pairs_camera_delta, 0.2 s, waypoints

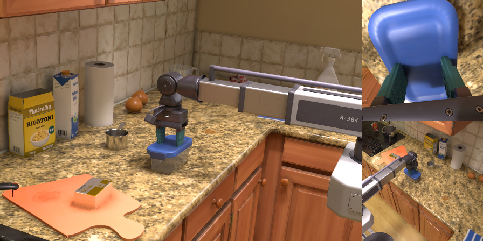R -34 63 1614, -1 96 28, -90 -13 42, 53. Base. Camera 649, 7 -95 -31

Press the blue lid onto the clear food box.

position x=+5 y=+1 z=-2 grip=+3 | base forward=+0 left=+0 turn_left=+0.0
